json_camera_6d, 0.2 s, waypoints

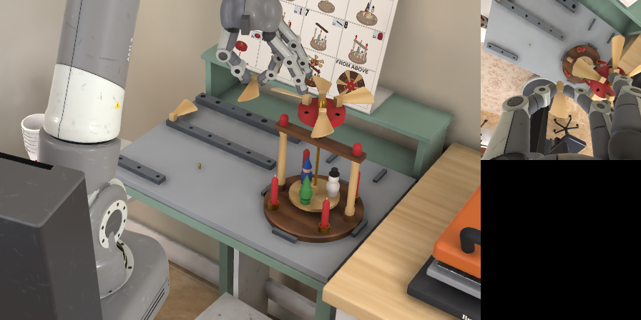R 28 -164 1521, 6 79 62, 98 7 -18, 9, tips 0 -19 175, 30 95 176, 0 13 178, -30 95 176. Camera 1095, 2 -81 -59
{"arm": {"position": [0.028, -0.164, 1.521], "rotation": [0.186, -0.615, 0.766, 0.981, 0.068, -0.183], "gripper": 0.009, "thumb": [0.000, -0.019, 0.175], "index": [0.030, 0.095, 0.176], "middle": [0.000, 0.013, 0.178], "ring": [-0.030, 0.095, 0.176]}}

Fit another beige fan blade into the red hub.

{"arm": {"position": [0.042, -0.161, 1.511], "rotation": [0.345, -0.588, 0.732, 0.936, 0.161, -0.312], "gripper": 0.000, "thumb": [0.000, -0.013, 0.173], "index": [0.030, 0.096, 0.176], "middle": [0.000, 0.002, 0.173], "ring": [-0.030, 0.095, 0.176]}}
